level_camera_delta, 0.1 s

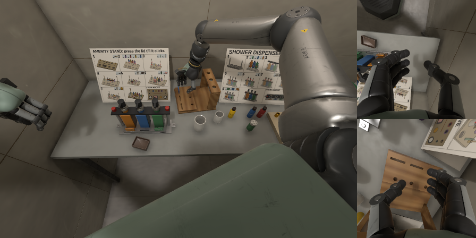R 40 550 605, -24 97 3, -51 -15 84, 46, tips 0 -33 145, 23 31 146, 0 31 146, -23 31 147. L -471 382 257, -1 100 0, -100 -1 -3, 30, tips 0 25 145, 23 -23 147, 0 -23 147, -23 -23 147. Base. Head -26 55. Camera 666, 0 82 57, 100 0 0

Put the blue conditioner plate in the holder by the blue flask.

R480521539500504500501t500500500i500500500m500500500r500500500 L500500500500500500499t500500500i500500500m500499500r500500500 B500500500
